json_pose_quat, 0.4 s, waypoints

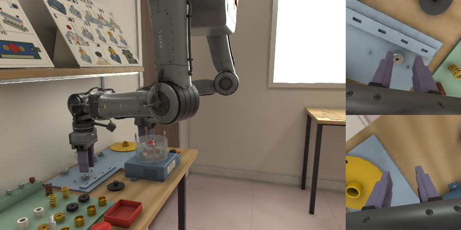R 291 -197 53, -2 0 -100, -94 35 2, 43. L 354 145 59, 0 0 -100, -25 97 0, 36. Base. Camera -174 819 383, 31 -93 -19, -95 -31 -1
{"right": {"position": [0.291, -0.197, 0.053], "rotation": [0.008, 0.570, -0.822, -0.005], "gripper": 0.043}, "left": {"position": [0.354, 0.145, 0.059], "rotation": [0.001, -0.125, 0.992, 0.000], "gripper": 0.036}, "base": [0.000, 0.000, 0.000]}

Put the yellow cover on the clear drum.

{"right": {"position": [0.406, -0.211, 0.062], "rotation": [0.000, 0.706, -0.708, -0.001]}, "left": {"position": [0.374, 0.135, 0.055], "rotation": [0.001, -0.129, 0.992, 0.000]}}
